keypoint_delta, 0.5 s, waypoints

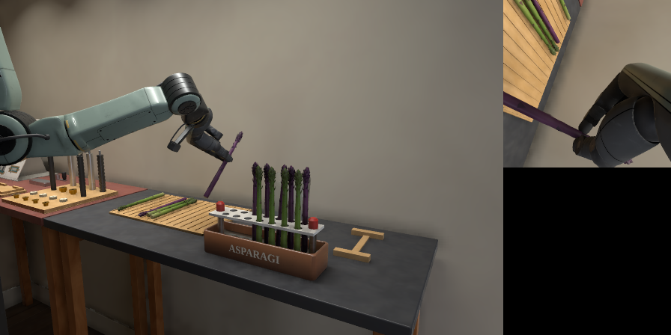R -75 153 974, 65 64 41, -54 1 84, 0, tips 20 43 148, 22 68 150, 8 54 78, -13 50 69. Base. Camera 354, 0 18 98, 100 0 0

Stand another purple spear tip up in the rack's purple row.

R507508389558401485566398489t501506499i501495498m500499501r500500500 B500500500
